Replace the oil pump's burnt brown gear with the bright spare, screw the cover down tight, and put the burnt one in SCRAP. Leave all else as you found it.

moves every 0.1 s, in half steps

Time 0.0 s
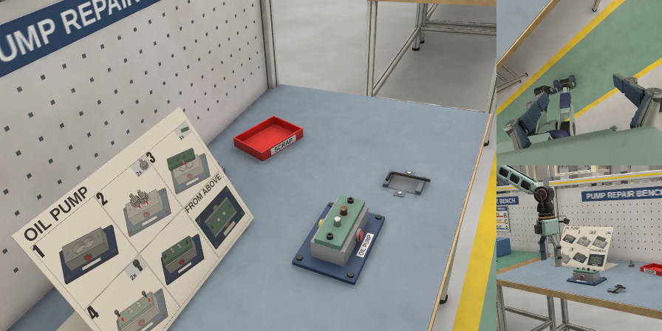C535 R645618402500600499580500560138e636508325

hold
B502498502
B509494508
B517488516
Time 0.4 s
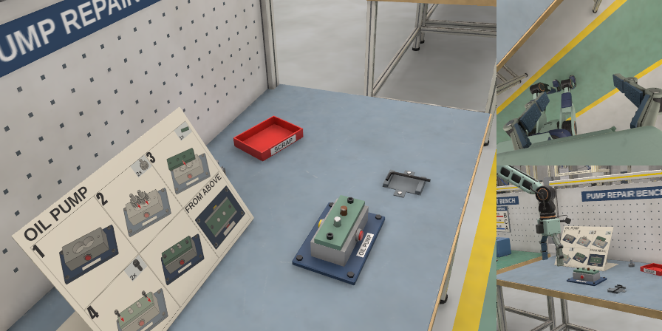C535 R643618405500600500579500562138e635508326

B526482525
B534477532
B540474537
B545471542
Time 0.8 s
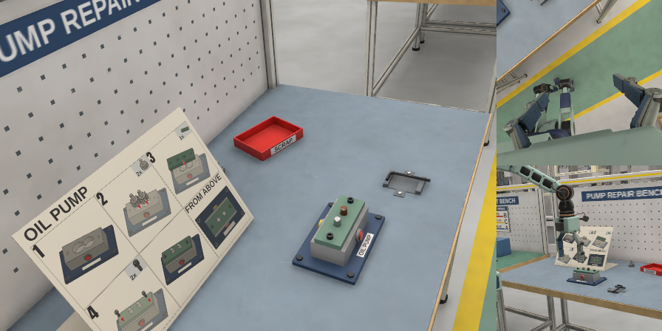C535 R632618421500600500573500568138e631508343

B549468545
B550467547
B551467548
B550468547
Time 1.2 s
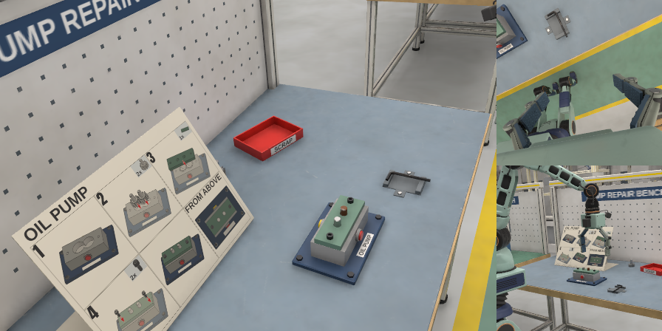C535 R608618448500600499562500579138e620508368

B547470543
B542472539
B536476534
B529480528
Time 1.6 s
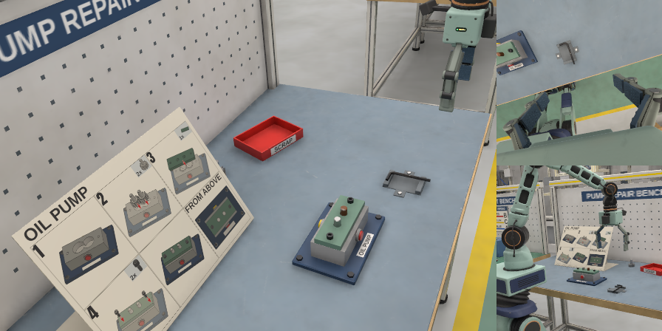C535 R588618465500600499552500585138e609508388

B521485521
B513491513
hold
hold
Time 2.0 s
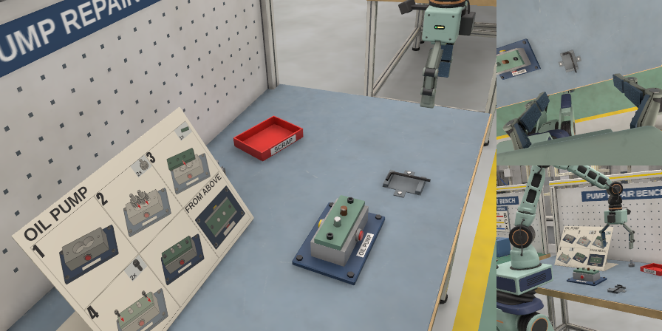C535 R582618470501600499550500587138e604508395

hold
hold
hold
hold
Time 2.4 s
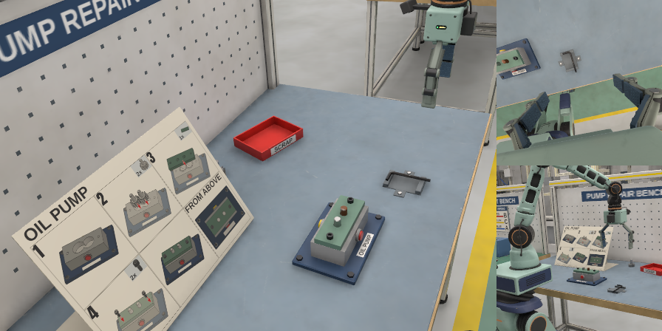C535 R583618469500600499550500587138e604508395

R500500500500502500500
R500504500497510500500
R499510502496522502500
R496520502493542502500
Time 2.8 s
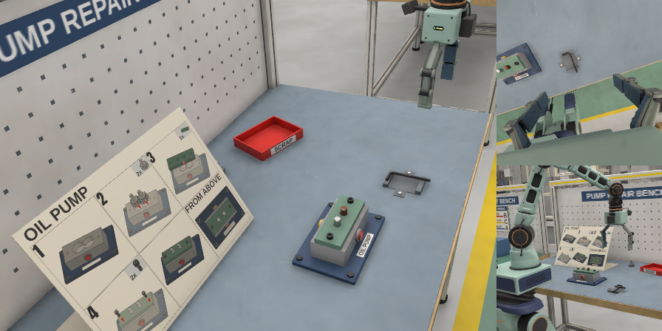C535 R582619470499600497560503580138e604509396

R496526502492558501500
R496530502489566501500
R495530503489568501500
R495530503487570500500
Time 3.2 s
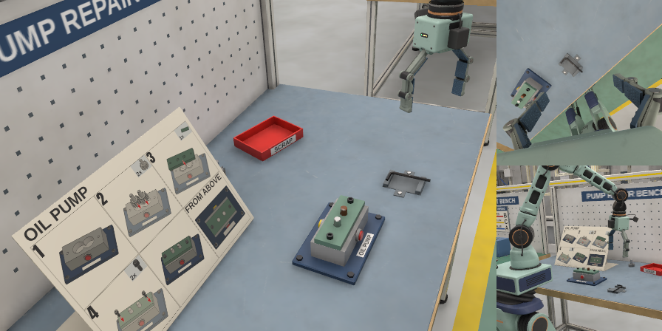C535 R581626470496599490591508541138e602512402

R496532502486572498500
R495532503486570498500
R495532503485570496460
R497530503484570494460
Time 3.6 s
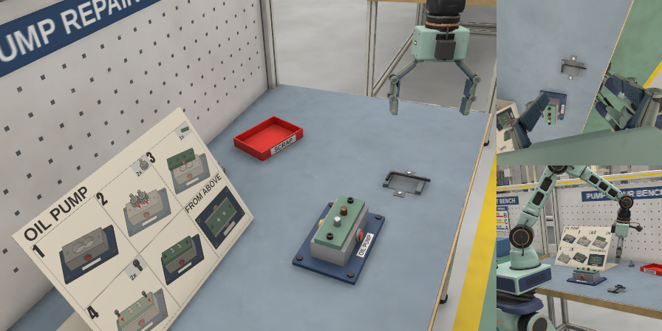C535 R580633471491598482599506487134e599516410

R496530502485568493460
R496530502484568491460
R495532503482568490460
R495532503481568489460
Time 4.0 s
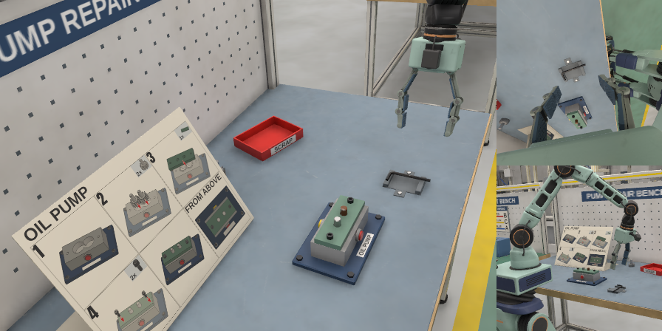C535 R579639471487596474579495439082e596521416

R495532503480570486460
R496530502480568486460
R496532502479568485460
R496532502477566484472
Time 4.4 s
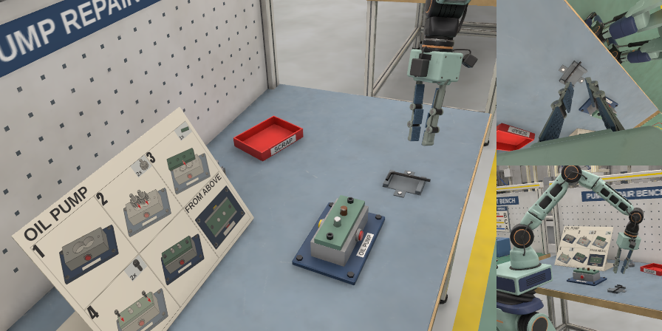C535 R578646472483593467538475411024e592528423

R495532503479566482500e490534531
R495530503477566481500
R496530502476566479500
R495532503476562479500
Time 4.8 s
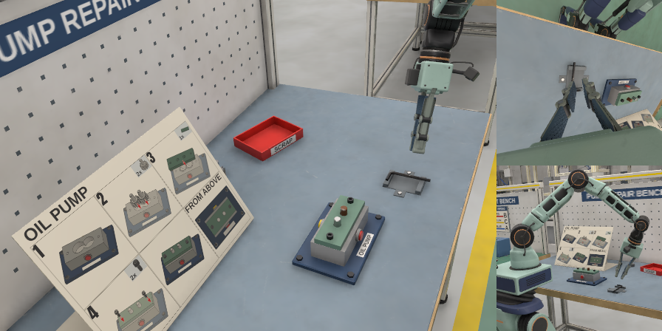C535 R577653472479589460488457411017e589536430

R496534502477558481500
R497544500483544483500
R497550500491528489500
R499542502495514496500
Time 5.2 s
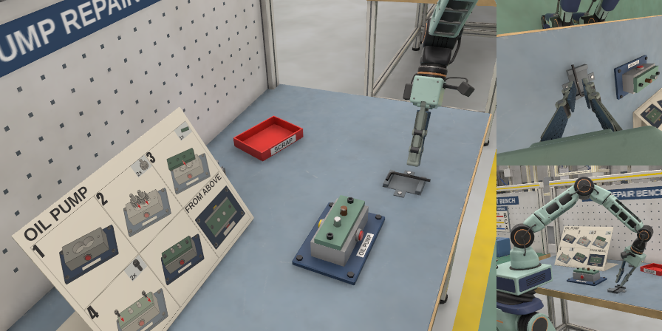C535 R576662473476587456459450424017e586545436

R500524503
R500512500
hold
hold
hold
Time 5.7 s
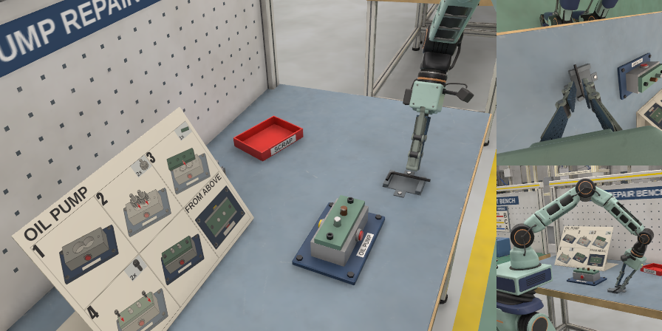C535 R576665473475586456458450424017e586547437

hold
R498504499
R495508496
R494516492
R491520489
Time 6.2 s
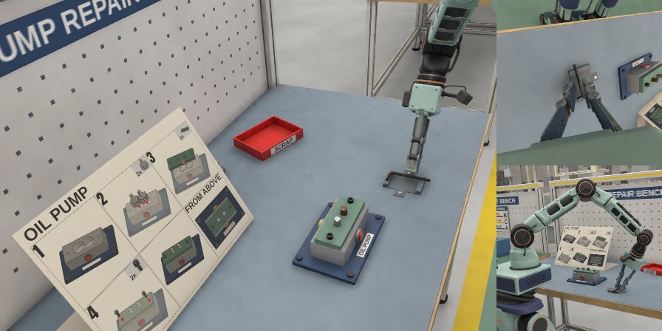C535 R576666472475586456458450424017e586547437

R492518491
R494512495
R497506497
hold
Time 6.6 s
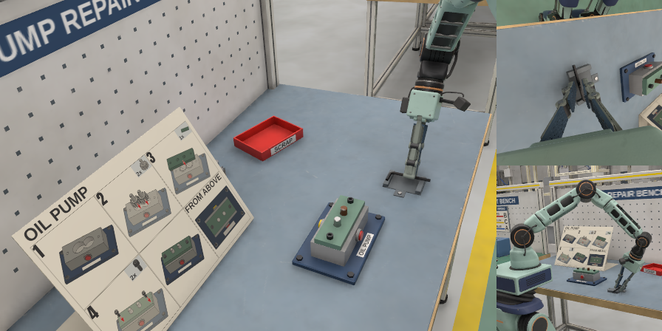C535 R575669471476587456458450424017e585548438

R498502499500500500483
hold
hold
hold
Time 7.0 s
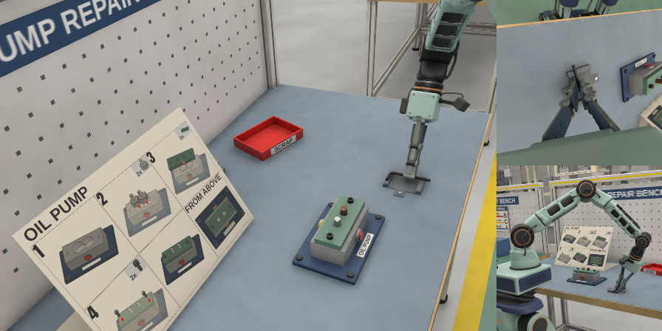C535 R574669470476587456458450424006e584548437

hold
hold
R500500500
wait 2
R500484500
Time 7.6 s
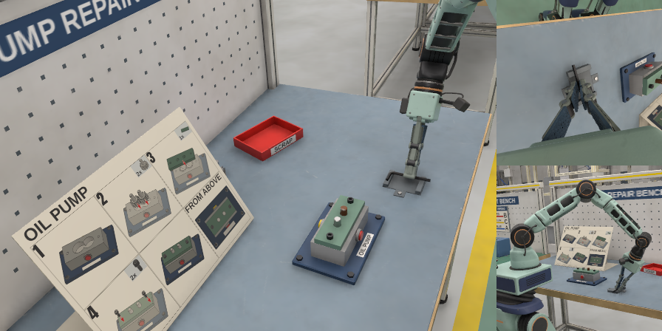C535 R574669470476586456458450424005e585548437

R500464500
R498434499502498501500
R495416496502494504500
R480416483503476515500
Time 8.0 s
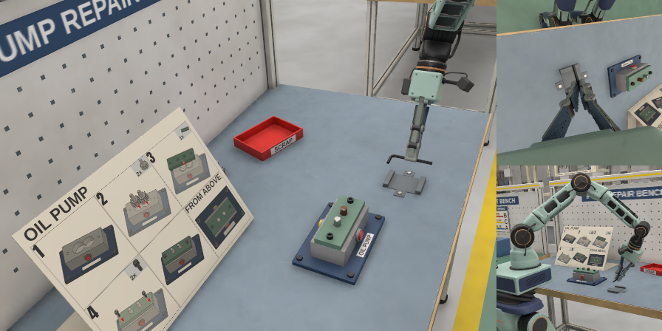C535 R574654470475587457463450422005e585540432

R463432469504458527500
R453460463504446535500
R449482458508440540500
R448494456510438545500
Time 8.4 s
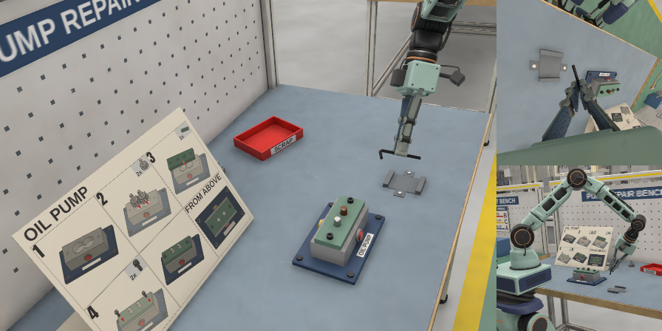C535 R563647461471582450511451413005e588534428

R448494456510440545500
R447494458511442546500
R447494458513444547500
R447492458514444548500
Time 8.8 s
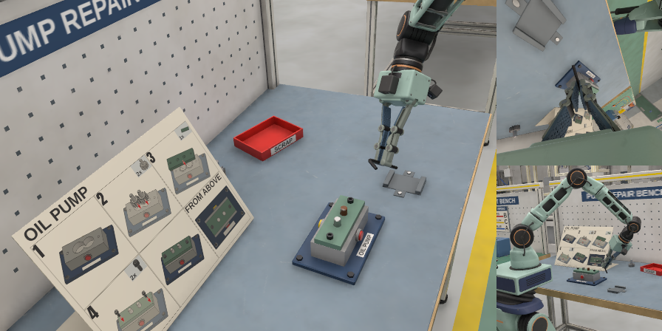C535 R552645452467576444561472426005e589533428

R448492456514444548500
R449492458514446548500
R448494456514448551500
R447494458515448554500
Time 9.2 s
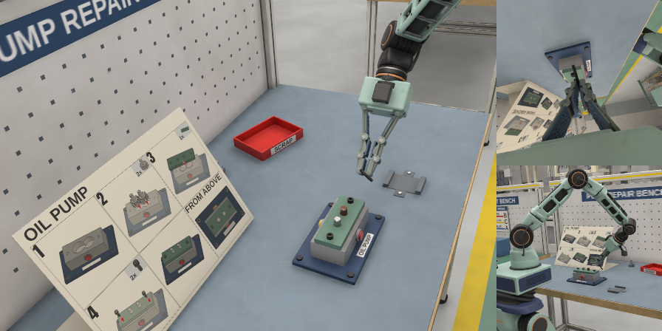C535 R540644442464569438590508457005e591533428

R448494459516450553500
R448494456517452554500
R448494456519454555500e514512514
R449494458518454557500e516514516
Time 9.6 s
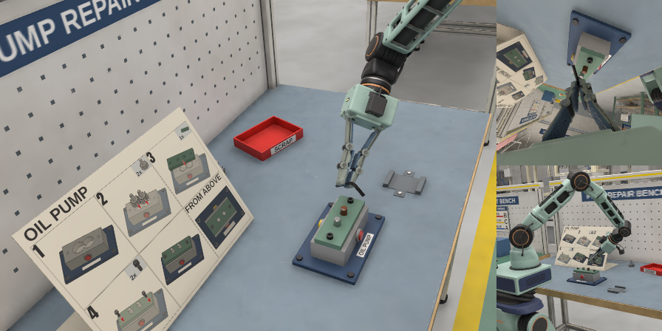C535 R529642433461563433587548494005e593535431

R448492459518454557500e511518517
R447492458519456558500
R447492458521458559500
R449494458519462558500
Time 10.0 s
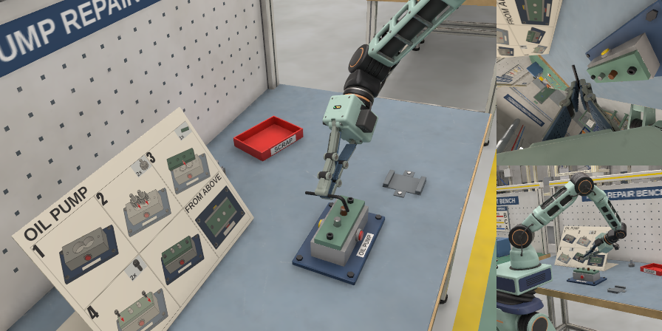C535 R519641425458556428560576524005e595540434

R454498461519466555500
R466514472514474543500
R479530482508484525500
R489530491505492512500
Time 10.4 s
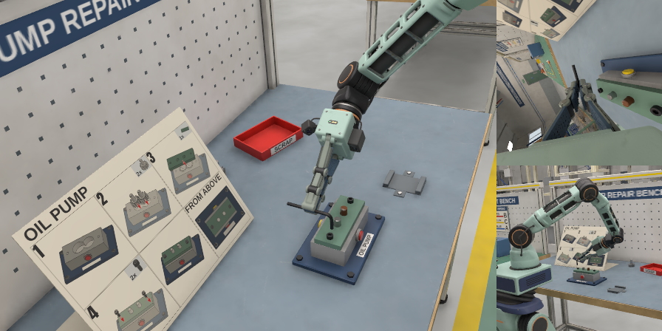C535 R511645418457550425527587542005e595547439

R497520497502498504500
hold
R500504503
hold
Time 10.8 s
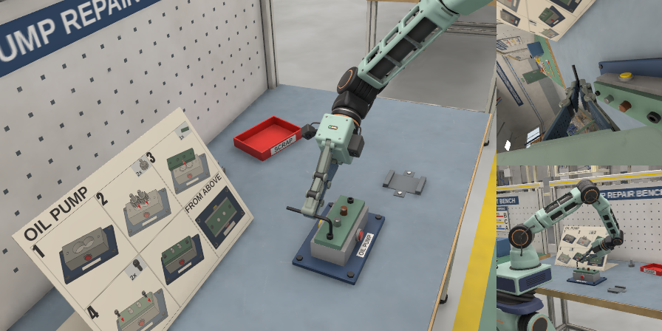C535 R511647418456550425526587542005e594549440

R500500500
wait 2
R497504500502496501500
R496506502500494503500
R496506502
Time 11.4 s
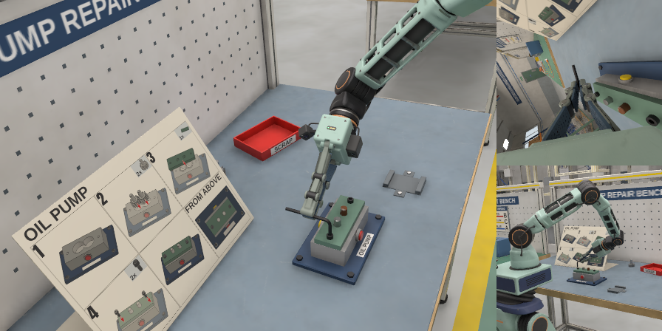C535 R510647418458549424524587543005e593550441

R499506502
R500504500
R500504500
R502504501500498500500
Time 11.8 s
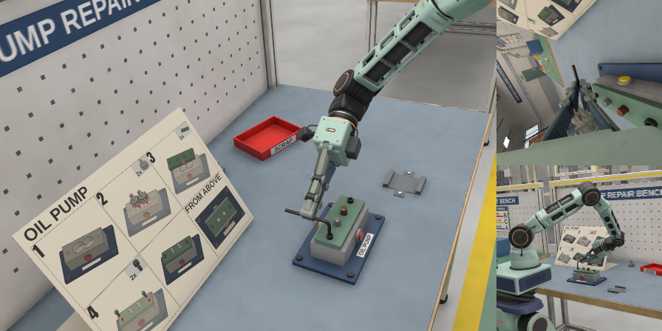C535 R510648418458549424524587543005e593551441

R502506501
hold
R501506498
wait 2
R500504500
R500502500
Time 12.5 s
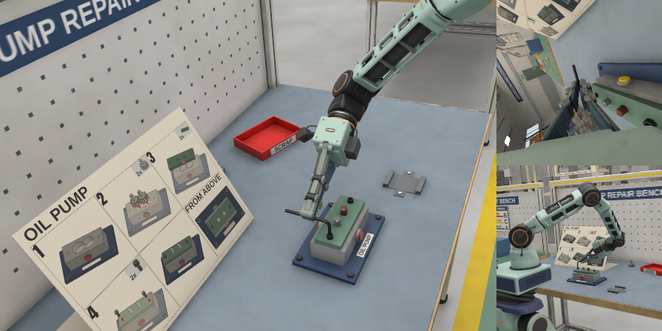C535 R510648419458549423523587542005e593552442

R497502497503494500500
R497502495502490501500
R498502496500498500500
R503500500500510500500
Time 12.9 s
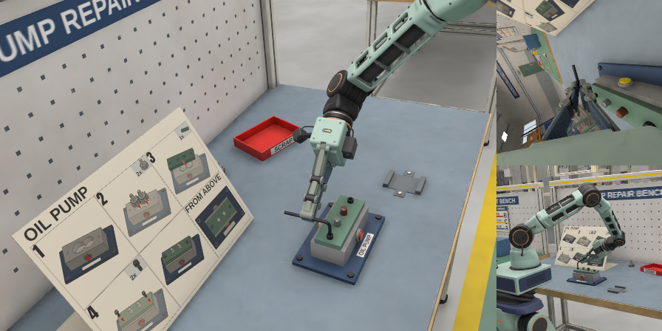C535 R510649418462549422522587544005e591552441

R507500504500516500500
R509500505500514500500
R505500504500502500500
R500500500498488499500
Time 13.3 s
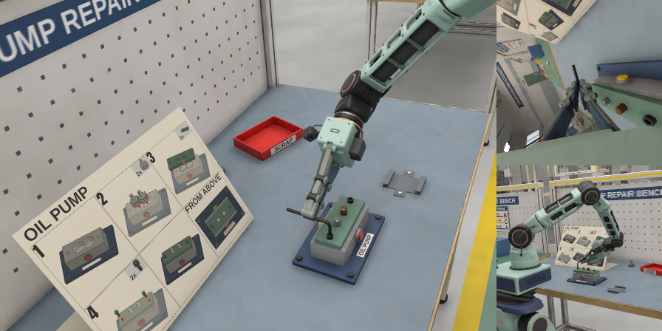C535 R511648419454549426525587543005e595550441

R494500498498482499500
R493500496500486500500
R498502499500500500500
R503504503500510500500
